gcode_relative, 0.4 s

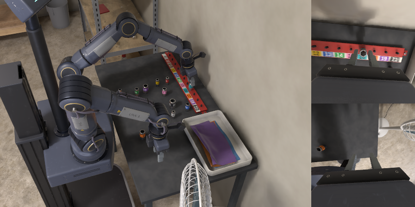R 308 -324 169, 0 0 -100, -1 -100 0, 40. L 657 137 68, 22 0 -98, 0 -100 0, 31. Base. Camera 44 -1061 1225, 23 67 -70, 94 -33 0

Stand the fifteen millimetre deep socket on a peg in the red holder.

T2 G91 G1 X-42.4 Y4.7 Z29.9 A0.0 B0.0 C0.0 S39.9
